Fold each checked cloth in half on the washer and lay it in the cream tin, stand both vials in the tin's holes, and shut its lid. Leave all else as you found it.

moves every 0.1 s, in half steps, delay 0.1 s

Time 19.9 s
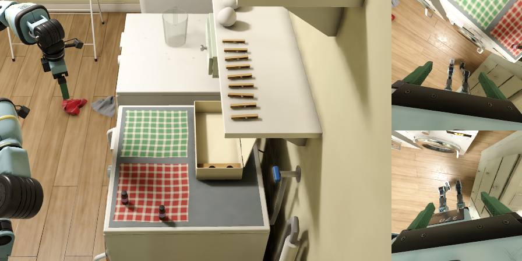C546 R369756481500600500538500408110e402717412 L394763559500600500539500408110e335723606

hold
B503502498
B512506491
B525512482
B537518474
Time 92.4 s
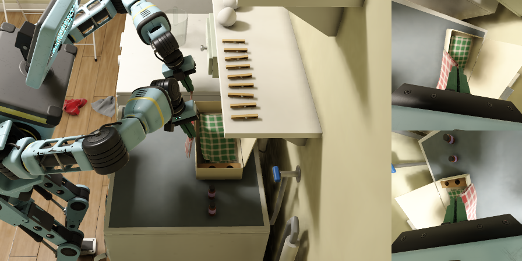C546 R506784525541591501409541499003e448723453 L505783582541591500591459501003e439728643

R582508552501500485500 L580508552501500485500
R594518529499500483500 L590516532501498485500
R597528513499500483500 L594526516501498485500e526522473
R592534503501500485500 L589534504501500485500e532520462
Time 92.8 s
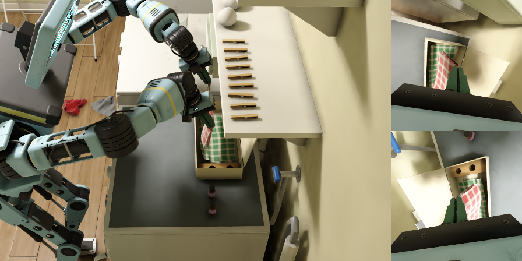C546 R523786536550587501413550499003e453728469 L523786593549587501587451502003e439733646

R585538499499500489500 L582536500500500487500e533530463
R577538496501500492500 L575538497501500492500
R569542496500500494500 L566540499500500494500
R554542495 L552540496
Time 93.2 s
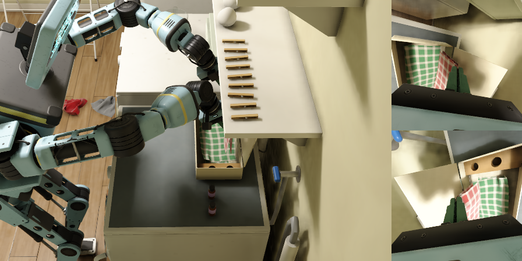C546 R540794536555583501417555499003e456738479 L540794594555583501583445501003e446739638

R535542497500500500500 L533540496500500500500
R501542496500500506500 L499540497500500506500
R472542497498500512500 L469542498500500513500
R451544496498500518500 L448544498500500519500
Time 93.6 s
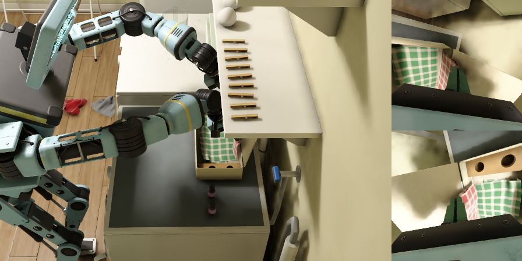C546 R545803536553585501415553499003e457747485 L544802593553585501585447501003e450745632

R442550498500500525500 L439548499500500525500
R440554497501500530500 L439552499499500529500
R440556497499500534500 L441554499499500534500
R440556497499500535500 L441556499501500536500
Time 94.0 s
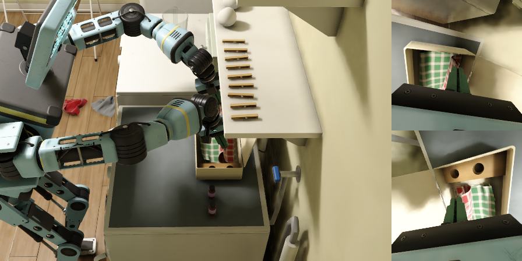C546 R532814536536593501407536499003e458749482 L531813593536593500593464501003e449748635

R443554500499500535500 L443554500501500536500e506516489
R449550500500500532500 L449550500500500532500
R458544499499500527500 L458542499499500527500
R471534499499500523500 L471534499499500521500
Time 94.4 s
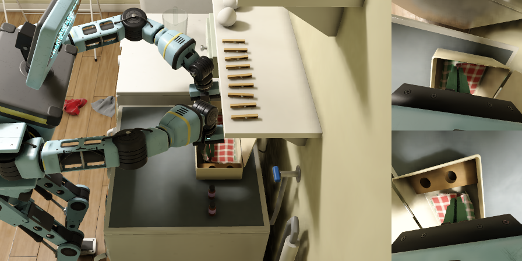C546 R520825536512599501401512499003e458756483 L520824593512599500599488501003e450752634

R481526500499500516509 L481524500499500515509
R492514499499500508500 L491514501501500509500
R498506499501500504505 L496506499501500504509
R500502500
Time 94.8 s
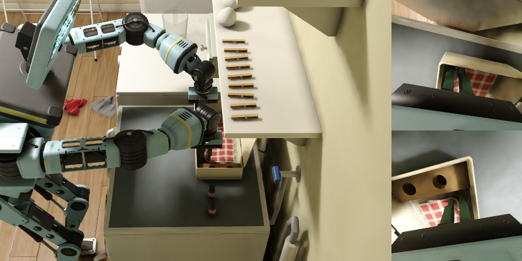C546 R517830536502600500400502498015e458761486 L516829593502600500600498501015e451755632

L500500500
hold
R500500500
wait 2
R500490500 L500492500
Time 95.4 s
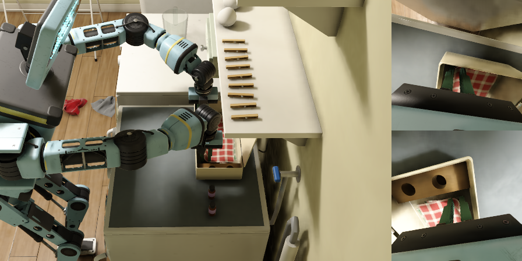C546 R517830536501600500400501498015e458761486 L516829593502600500600498501015e451756631

R500478500 L500482500
R500458500 L500464500
R500444500 L500452500
R500430500 L500438500
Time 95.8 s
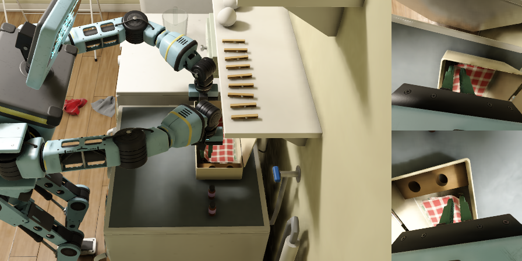C546 R517824536501600500400501499015e458758485 L516824593502600500600498501015e451754632

R499428497500498500500 L500432500
R499436491499490497500 L500434500
R499452483497480497505e497462482 L500446500
R499472470493468496500 L502460501
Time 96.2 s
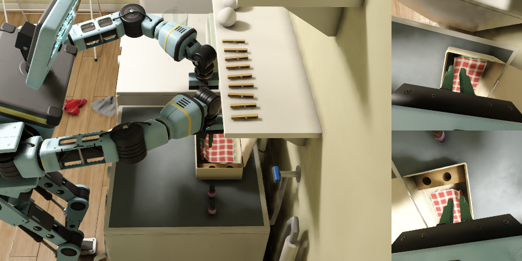C546 R517810534503600500400503493016e458750483 L516810593502600500600498501015e450747633

R501490460492458493503 L500474500
R501506452491450491500 L500490500
R502506450491446491503
R502508450490444492500
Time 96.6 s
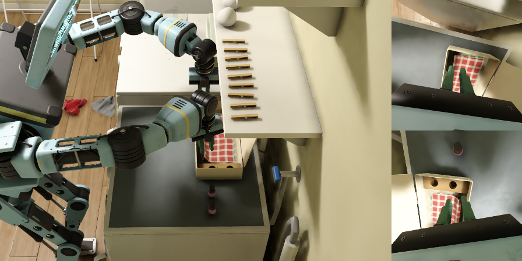C546 R517808525510599495408507461026e458745474 L516805593502600500600498501015e449744633

R502508450489444490504
R502508450489444490500
R500508449491444491503
R501508452491446491500
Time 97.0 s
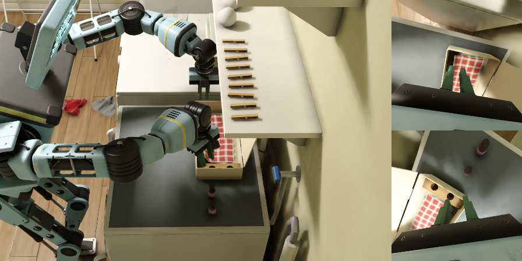C546 R517810515520598493434508426033e457744462 L516805593502600500600498501015e449744632

R501508452491446491504
R501508452490444492500
R501510452488444492503
R499508458490450492500e480494451
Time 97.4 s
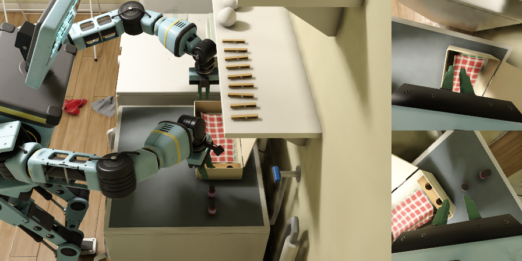C546 R518811504528596496470505405040e453744449 L516805593502600500600498501015e449744632

R500506462492456493500
R501504473494468494500
R501502484497480497500
R500502494498490499500
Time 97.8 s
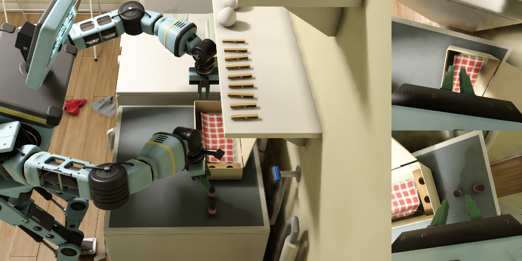C546 R518813497534594500499500400040e450743440 L516805593502600500600498501015e449744633

hold
hold
hold
hold
R504510501
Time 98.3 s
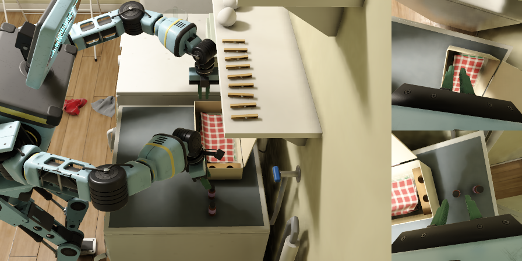C546 R518813496534594500502500400040e449744439 L516805593502600500600498501015e449744633

R508520503
R514532503
R516538503500500500497
R512536502
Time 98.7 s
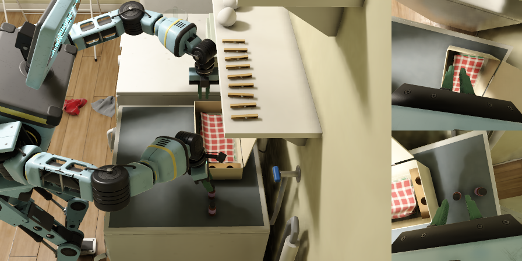C546 R520818497534594500502500400040e450746440 L516805593502600500600498501015e449744632

R510524501
R504512499
hold
hold
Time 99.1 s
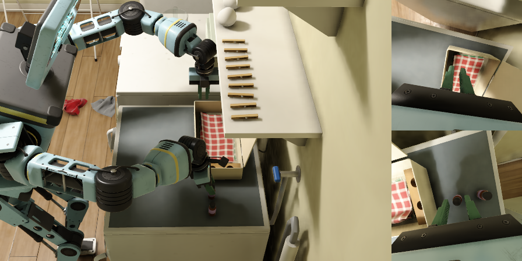C546 R521822497534594500502500400037e452749442 L516805593502600500600498501015e449744632

R500500500500500500487
hold
R502502501
hold
hold
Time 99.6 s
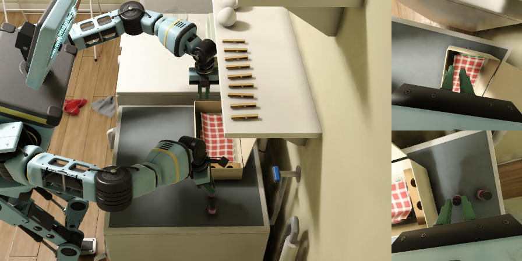C546 R522822497534594500502500400024e452749442 L516805593502600500600498501015e449744632

R500500500500500500488
hold
hold
hold
R500500500500500500492
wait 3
R500490500
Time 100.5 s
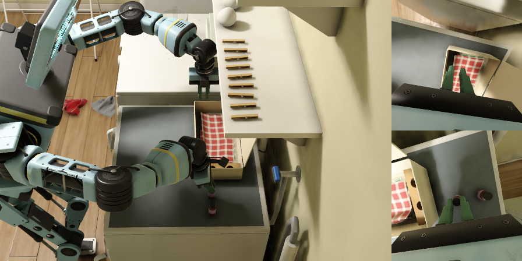C546 R522823497534594500502500400017e452749442 L516805593502600500600498501015e449744633

R502480501
R503462505
R505446510
R514434521
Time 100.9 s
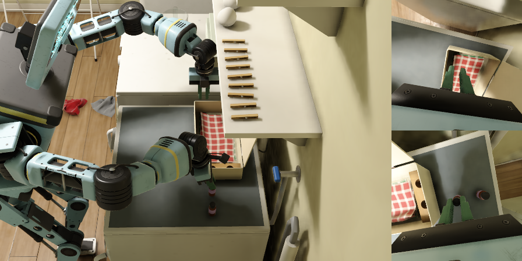C546 R522817498534594501502500400017e452748442 L516805593502600500600498501015e449744633

R523432531
R533440547
R544454559
R547476566
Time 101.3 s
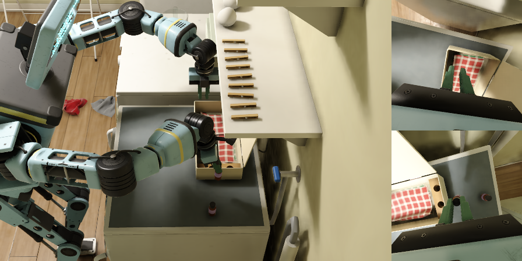C546 R528803506534594501502500400017e453743450 L516805593502600500600498501015e449744632

R548494564
R541504556
R534510545
R522510530
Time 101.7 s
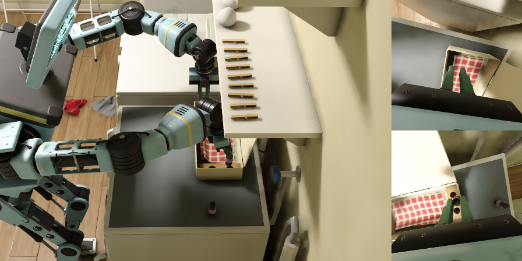C546 R537802519534594500502500400017e458745469 L516805593502600500600498501015e449744632

R511508516
R506502506
hold
hold
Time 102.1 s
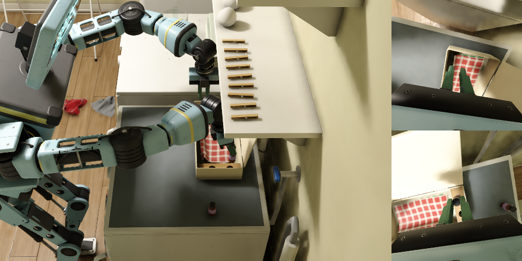C546 R540803522534594500502500400017e458748477 L516805593502600500600498501015e449744632

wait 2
R497510501
R497522501
R497534503
R497538503
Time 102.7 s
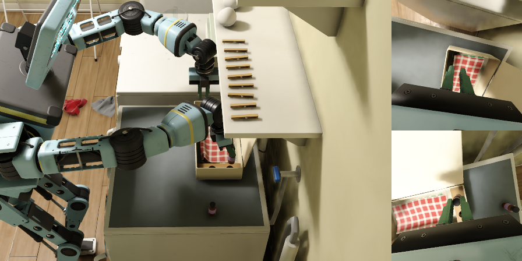C546 R539806523534594500502500400017e458749477 L516805593502600500600498501015e449744633

R497534501
R500528500
R500522500
R499518502
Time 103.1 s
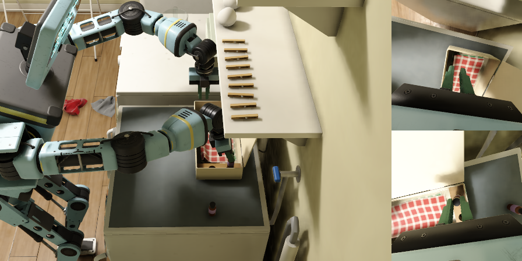C546 R539813523534594500502500400017e459752476 L516805593502600500600498501015e449744633

R500514500
R500510500
hold
R500502500
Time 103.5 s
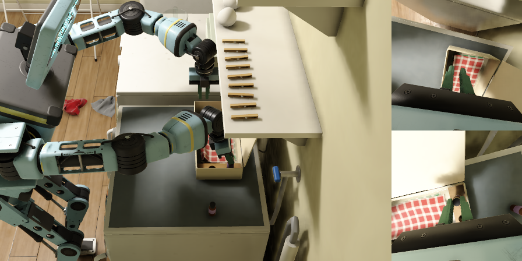C546 R539816523534594500502500400017e459754477 L516805593502600500600498501015e449744633

hold
hold
R500504500
R500510500
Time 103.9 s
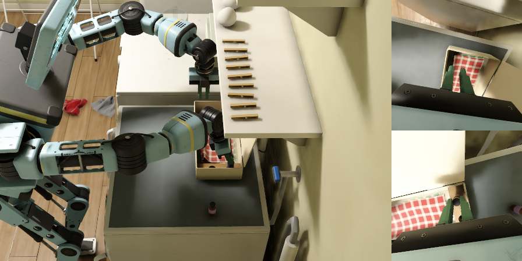C546 R539816523534594500502500400017e459754477 L516805593502600500600498501015e449744633

R500518500
R500522500
R500520500
R500514500500500500510
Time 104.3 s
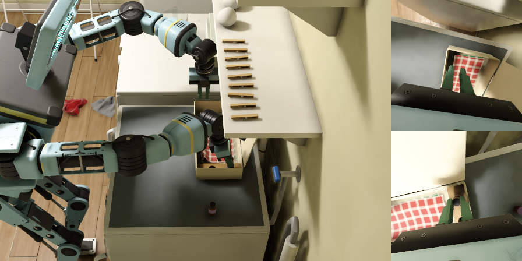C546 R539820523534594500502500400017e459756477 L516805593502600500600498501015e449744633

hold
hold
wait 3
R499492502
R499480502500500500496
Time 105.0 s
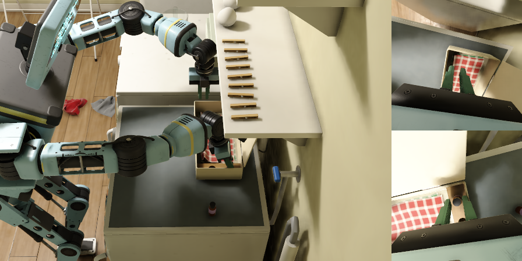C546 R539822523534594500502500400027e459757477 L516805593502600500600498501015e449744632

R500460500
R499448496
R492446485e497460476
R485456470500500500505
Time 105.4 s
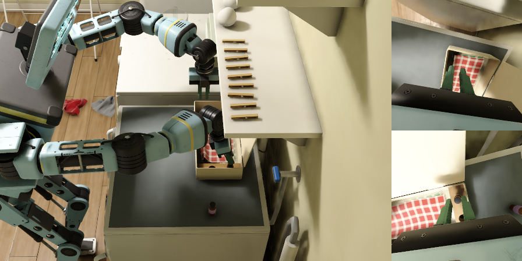C546 R539814523534594500502500400023e459753476 L516805593502600500600498501015e449744633

R474474445
R466494425500500500509
R459506413
R456512410502500501504
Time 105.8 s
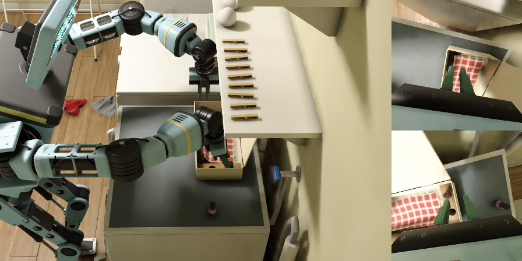C546 R534808512535594500502499400032e457746461 L516805593502600500600498501015e449744633

R455516407
R454516409499500502504
R459514415
R465512427e463494435
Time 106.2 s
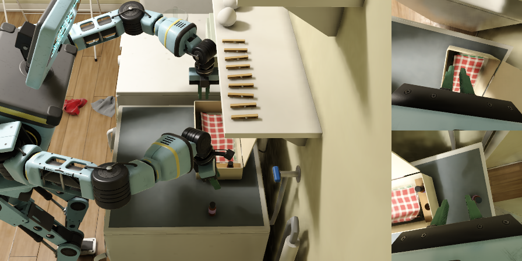C546 R524811492535594501502500400040e450745439 L516805593502600500600498501015e449744633

R473510447
R484506467
R492502485
hold
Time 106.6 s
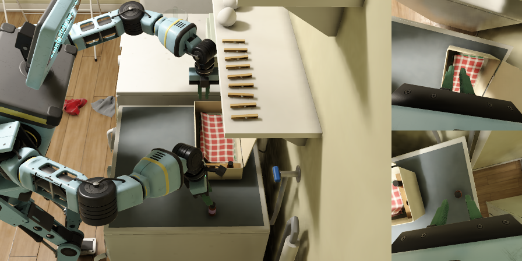C546 R518813480534594501502500400040e443744428 L516805593502600500600498501015e449744633

R500500500
hold
hold
R504510501
R508520501
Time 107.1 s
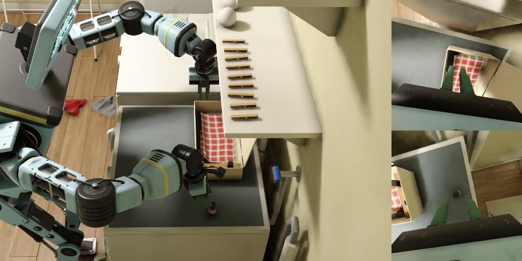C546 R518813479534594500502500400040e443744428 L516805593502600500600498501015e449744633

R512532502
R516538503500500500497
R513534500
R509524499
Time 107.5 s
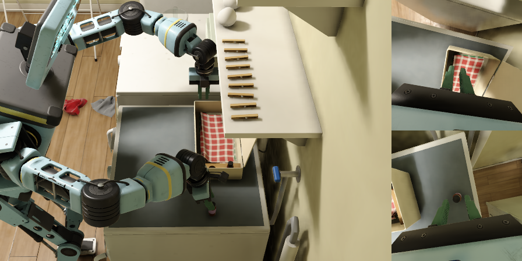C546 R521820480534594500502500400037e445748430 L516805593502600500600498501015e449744633

R504512499
hold
hold
R500500500500500500486
hold
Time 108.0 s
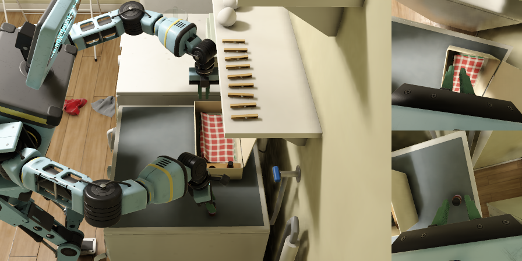C546 R521822480534594500502500400037e446750431 L516805593502600500600498501015e449744633

R502502501
hold
hold
R500498500501500498489
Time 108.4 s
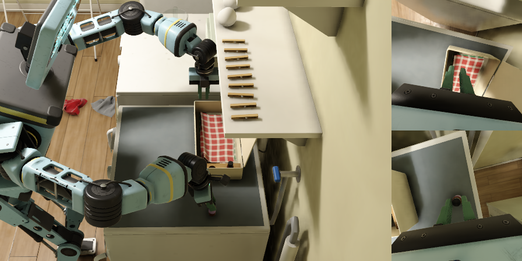C546 R522823480534594500502500400023e446750431 L516805593502600500600498501015e449744633

hold
hold
R500500500
R500500500500500500492
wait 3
R499492502
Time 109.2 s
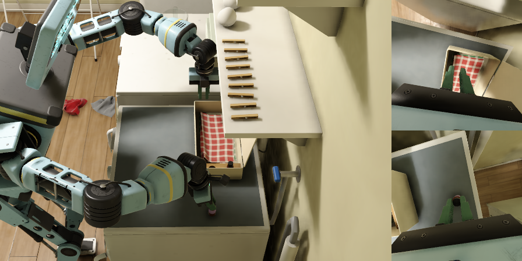C546 R522823480535594501502500400017e446750431 L516805593502600500600498501015e449744633

R499480502
R500460506
R500446513
R500434525
